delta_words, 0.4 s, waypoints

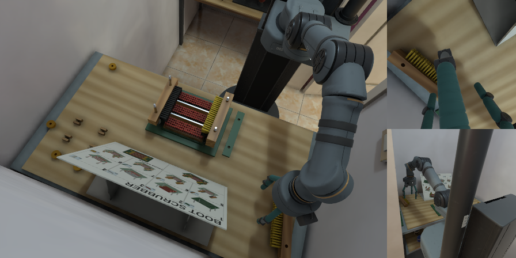R 276 757 92, -2 100 -5, -97 -1 24, 104. Base. Camera 838, 5 91 41, 100 -5 0

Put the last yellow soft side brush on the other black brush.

R right 27 down 19 near 46 tipnear 1 ccw 1 B500500500
